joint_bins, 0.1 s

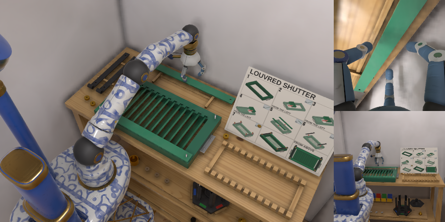R joints 5 53 -4 47 4 77 -7, 687 -70 62, 6 0 -100, 100 -2 6, 72, tips 0 -44 147, 38 22 147, -38 22 146. Torso joints 458. Base. Camera -328 -629 1220, 51 36 -78, 54 -84 -3

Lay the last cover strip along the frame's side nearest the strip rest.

128 128 128 128 128 128 128 130 128 128 128 128 128 128 128 128 128 128 128 128 128
